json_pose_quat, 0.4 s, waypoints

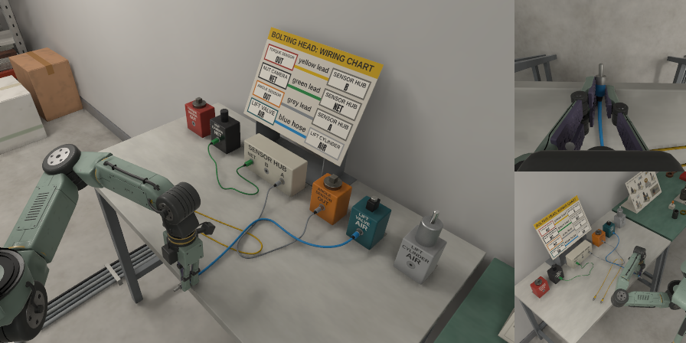R 554 -117 19, -4 0 -100, 8 100 0, 12. Base. Camera 243 -618 801, 59 52 -62, 67 -75 1
{"arm": {"position": [0.554, -0.117, 0.019], "rotation": [0.022, -0.039, -0.999, 0.001], "gripper": 0.012}, "base": [0.000, 0.000, 0.000]}

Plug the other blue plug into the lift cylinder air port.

{"arm": {"position": [0.552, -0.130, 0.083], "rotation": [-0.001, 0.000, -1.000, 0.012], "gripper": 0.000}}
